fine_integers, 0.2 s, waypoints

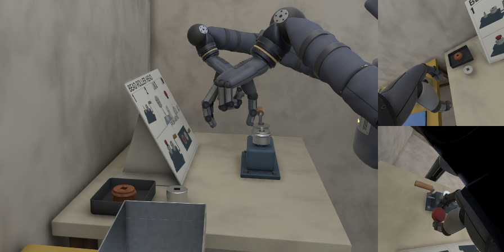R 510 -197 986, 1 0 -100, -92 39 0, 35, tips 15 22 124, 23 71 125, 7 72 125, -10 42 56, -22 42 51. L 483 329 1022, 0 0 -100, -97 -24 0, 64, tips 15 -7 124, 23 -86 126, 6 -87 126, -10 -41 66, -21 -39 60. Camera 465 1237 1215, 11 -97 -22, -99 -12 2
50997,-19671,98603,-17322,26153,-34,3467,1505,2176,12427,2343,7120,12484,655,7166,12526,-1024,4161,5604,-2173,4156,5083,48251,32873,102158,-24739,19295,37,6441,1516,-704,12429,2345,-8623,12561,637,-8667,12556,-1000,-4054,6594,-2132,-3854,5954

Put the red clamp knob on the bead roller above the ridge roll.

48629,-16065,99023,-21298,23021,4,1913,1614,4417,11813,2276,6122,12267,587,6006,12175,-1029,4265,5563,-2120,4122,5123,48192,32936,102151,-24734,19327,37,6414,1517,-733,12430,2387,-8633,12558,632,-8680,12555,-1002,-4054,6579,-2087,-3859,5884
